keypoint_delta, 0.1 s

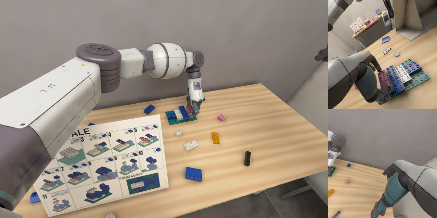R 485 191 344, 0 100 0, 19 0 98, 119, tips 21 -14 152, 30 130 154, 6 130 155. L 152 543 520, 0 100 0, -24 0 97, 33, tips 24 -22 139, 24 -94 141, 9 -56 80. Base. Head 11 46. Camera 595, 0 72 69, 100 0 0

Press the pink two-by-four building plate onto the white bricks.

R500500500499499500499499500 L500503499504500488496500517t501481495i502518494m500500500 B500500500 E499500
